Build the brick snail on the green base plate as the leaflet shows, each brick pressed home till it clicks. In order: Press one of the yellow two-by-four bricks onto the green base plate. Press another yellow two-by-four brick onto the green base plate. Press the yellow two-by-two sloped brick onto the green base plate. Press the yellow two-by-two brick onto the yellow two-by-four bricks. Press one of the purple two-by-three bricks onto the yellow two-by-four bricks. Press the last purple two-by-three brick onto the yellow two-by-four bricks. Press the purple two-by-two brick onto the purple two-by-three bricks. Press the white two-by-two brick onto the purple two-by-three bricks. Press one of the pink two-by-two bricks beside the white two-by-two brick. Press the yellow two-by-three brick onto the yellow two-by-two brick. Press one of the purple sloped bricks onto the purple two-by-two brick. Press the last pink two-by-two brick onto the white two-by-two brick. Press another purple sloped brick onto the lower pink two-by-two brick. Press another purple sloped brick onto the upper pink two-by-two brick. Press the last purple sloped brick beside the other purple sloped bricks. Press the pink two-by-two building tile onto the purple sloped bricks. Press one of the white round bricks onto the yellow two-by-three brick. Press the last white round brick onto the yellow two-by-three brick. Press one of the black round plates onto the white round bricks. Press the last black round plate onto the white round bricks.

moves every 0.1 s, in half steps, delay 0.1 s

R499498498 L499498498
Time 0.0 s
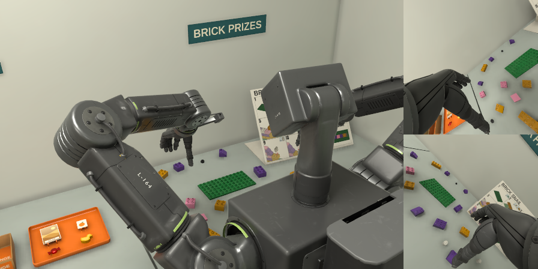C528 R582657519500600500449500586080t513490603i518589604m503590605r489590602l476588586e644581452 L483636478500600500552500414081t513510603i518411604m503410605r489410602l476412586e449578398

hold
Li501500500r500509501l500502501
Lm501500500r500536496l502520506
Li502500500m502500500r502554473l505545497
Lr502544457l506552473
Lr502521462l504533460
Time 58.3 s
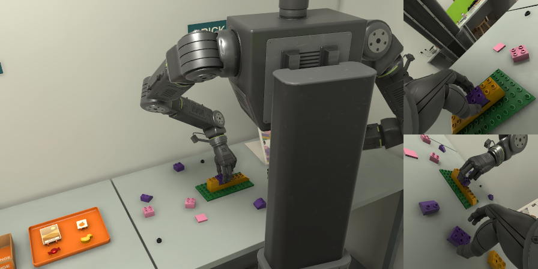C528 R562695526499600501427499568054t513506604i520573605m505572605r492534555l482533550e648624494 L513695537500600500455500589026t513481604i520443606m506443605r491464547l482465542e464607518

L499500498
L500502494
L500512494
L497522495
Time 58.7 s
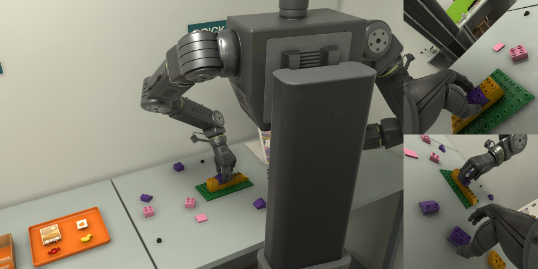C528 R562695526499600501427499568054t513506604i520573605m505572605r492534555l482533550e648624494 L513695537500600500455500589026t513482604i520443606m506443605r491464547l482465542e464607517

L497522497
hold
hold
R498500499
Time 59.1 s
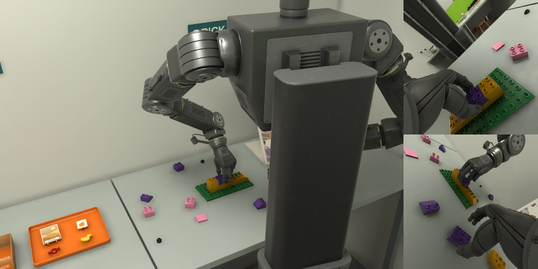C528 R563695526499600501427499568054t513506604i520573605m505572605r492534555l482533550e648624494 L513696537500600500454500589026t513482604i519444605m506444605r491464547l482465542e465608517

hold
hold
R500510500t500506500i500495500m500495500 L497508497t501483496i499508498m499508498
R501522502499498498500 L497502497t500501500i500501500m500501500
R501530502i500495500m500495500 L497500497i500499500m500499500
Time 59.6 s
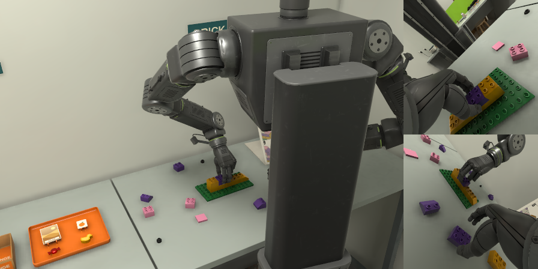C528 R563696526499600501427499568049t513508604i520570605m505570605r492534555l482533550e648624494 L513696537500600500454500589026t513483604i519444605m506444605r491464547l482465542e465608517

R502532501t500505500i500495500m500495500 L496496499t500501500i500498500m500498500
R501528498500498500500t500504500i500495500m500495500 L498474499500498500500t500501500i500498500m500498500
R501522498t500504500i500495500m500496500 L498446499500492500500t500502500i500497500m500497500e468468503
R501514498t500504500i500495500m500496500 L496414505499472498500t501506500i500492500m500492500r500500501l500501503e443454495
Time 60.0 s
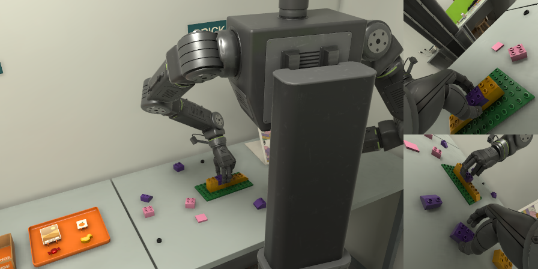C528 R563701527500600500426500567037t513514604i520564605m505564605r492534555l482533550e646625494 L513695537500600500454500589031t512485604i519441605m506441605r491464547l482465542e463606517

Rt500504500i500495500m500496500 L494396513498452493500t500510500i500487500m500487500r500502505e426448482
Rt500504500i500495500m500496500 L488390532498434487500t500508500i500488500m500488500l501502505e418450467
Rt500504500i500495500m500496500 L480394553498424485500r500501503l500501502e422454460
Rt500499500i500499500m500496500 L466420578500418485500r500500502l500500501e440468463
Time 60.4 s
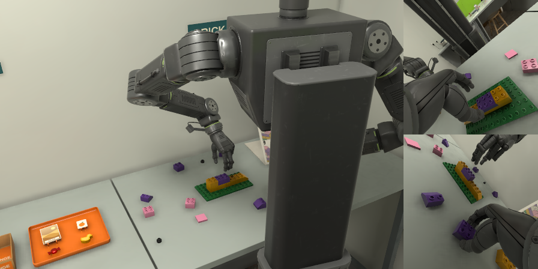C528 R563702527500600500426500567029t513517605i520559606m505560605r492534555l482533550e646626494 L512678540504600500432503574053t512494604i520428606m506429605r492466552l482467546e450598513

Rt500505499i500497499m500498499 L455448595500416487500r500500502l500500501e459482469
Rt501518496i499492498m500494498r500500498l500500499 L436474602500416492500r500501502e471490472
R498498499t503530490i498487496m499489495l500500498 L421490597499416498500r500500502
R489482503t503531489i498485496m499487495r500500497 L404502584497416503500r500500502l500500501
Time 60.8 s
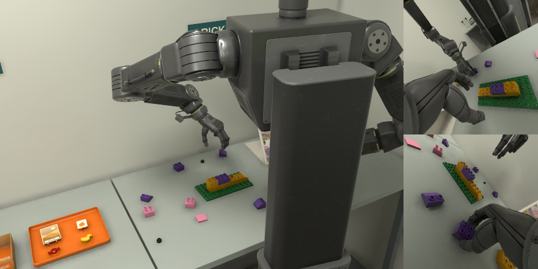C528 R563702527500600500426500567027t513518604i520558605m505558605r492534555l482533550e646626494 L506670553509600503409507540055t512495604i520427605m506427605r492466553l482467547e445595510

R474468509500504500500t503531489i498483495m499485495l501500498 L391510570494416505500l500500501
R449460522500510500500t503530489r500500498l501500498e470520518 L382518552494416507500t500499500l500500501
R425460534500518500500r499500498e440536518 L380528537491416508500l501500501
R404464542500526500500m500486494r499500498l500500498e412550514 L397556524491418508500
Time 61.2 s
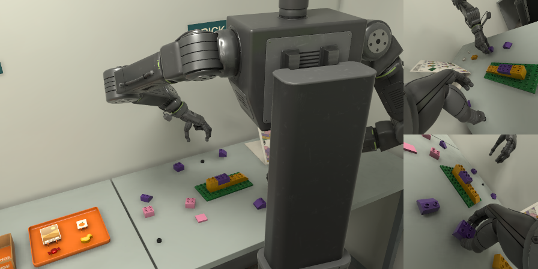C528 R559698528500600500427500569025t512519604i519557605m505558605r492534552l483533547e644627495 L489671566506600503400506494055t512495604i520427605m506427605r492466555l482467549e441595504

R394464548500532500500 L418582515494420507500
R393466550500536500500r500500498l500500498 L445596509496436505500l500500501
R396466548500536500500 L470596503498456506500e527544500
R406472543500530500500 L487584500499478504500e535542508
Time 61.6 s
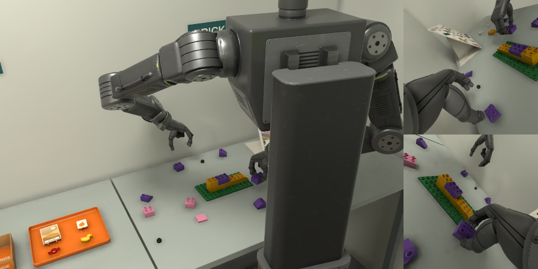C528 R543693536500600499440501580025t512519604i519557605m506557605r491534550l482533545e629635497 L474682570502600500413501451055t512494604i520427605m506427605r492466555l482467549e440598500

R418476538502524501500r500501498l500501499 L497568497
R437490529502516501500 L501544498
R454500522502510501500
R472506510 L503506497
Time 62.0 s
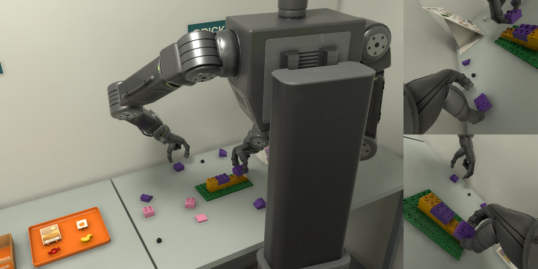C528 R528689543501600499452501588025t512519604i519557605m506557605r492535548l482534544e611639498 L472694570501600499418500443055t512494604i520427605m506427605r492466555l482467550e445604501

hold
hold
hold
hold
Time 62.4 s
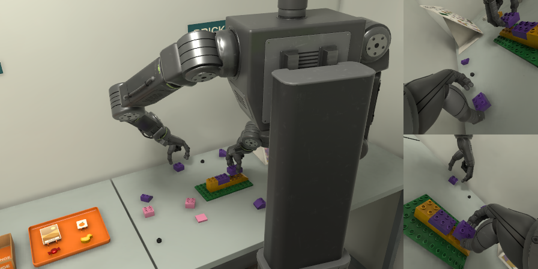C528 R524690544500600500454500589025t512519604i519557605m506557605r492535547l482534543e607640498 L472695570500600500418500443055t512494604i520427605m506427605r492466555l482467550e445605501

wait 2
R504498499 L504496501
R506498500
hold
R504500499
hold
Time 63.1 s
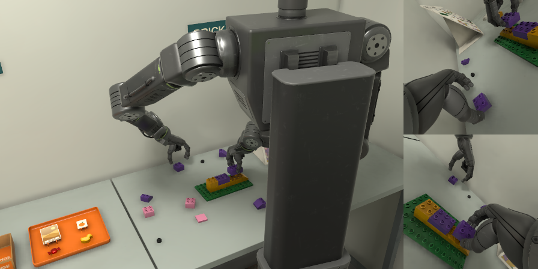C528 R525690544500600500454500589025t512519604i519557605m506557605r492535547l482534543e607640498 L472695570500600500418500443055t512494604i520427605m506427605r492466555l482467550e445605502

hold
R497506495500502500500
R496512493
R494520492499502502500
